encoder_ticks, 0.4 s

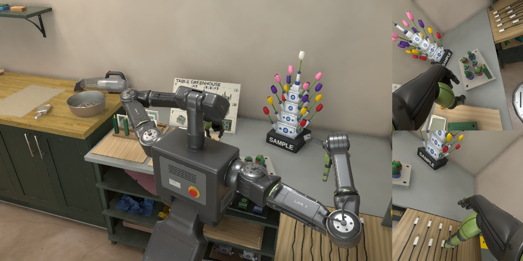R joints 92 105 -63 127 -88 79 -156, 332 -418 255, 0 0 -100, 100 0 0, 96, tips 15 -12 123, 21 106 124, 4 106 125, -13 107 122, -28 104 102. L joints 108 61 -92 134 86 -59 32, 371 121 208, 2 -2 -100, -69 72 -3, 19, tips 15 -23 125, 15 -71 125, 6 -44 74, -10 -40 66, -21 -39 59. Torso joints 367. Base. Camera -782 -531 1065, 71 47 -53, 54 -84 -1
3089,3237,1327,3488,1048,2944,271,96,15,-12,123,21,106,124,4,106,125,-13,107,122,-28,104,102,3276,2738,996,3571,3029,1372,2414,19,15,-23,125,15,-71,125,6,-44,74,-10,-40,66,-21,-39,59,367,0,0,2048

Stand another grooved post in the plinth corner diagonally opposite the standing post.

3089,3237,1327,3488,1048,2944,271,96,15,-12,123,21,106,124,4,106,125,-13,107,122,-28,104,102,3259,2919,1011,3535,3073,1339,2279,19,15,-23,125,14,-71,125,6,-43,74,-10,-40,65,-21,-39,60,367,0,0,2048
